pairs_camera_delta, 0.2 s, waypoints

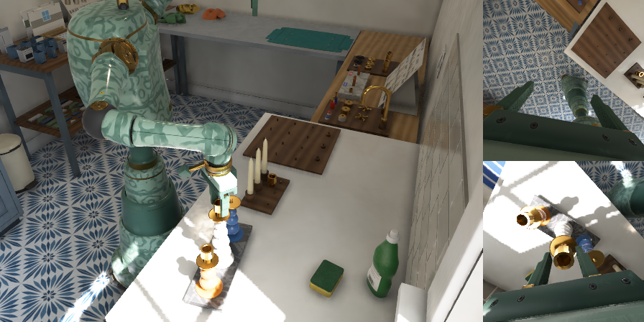R -59 118 1052, -1 81 59, -50 -51 70, 46. L 53 -633 1651, 1 81 58, 2 58 -81, 110. Base. Camera 945, 1 -81 -59

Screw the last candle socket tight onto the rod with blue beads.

R: position x=-4 y=-36 z=-15 rotation rx=+0.0 ry=-4.8 rz=-3.4 grip=-3 | L: position x=+0 y=+0 z=+0 rotation rx=+0.2 ry=-0.4 rz=+0.5 | base forward=+0 left=-1 turn_left=+0.0
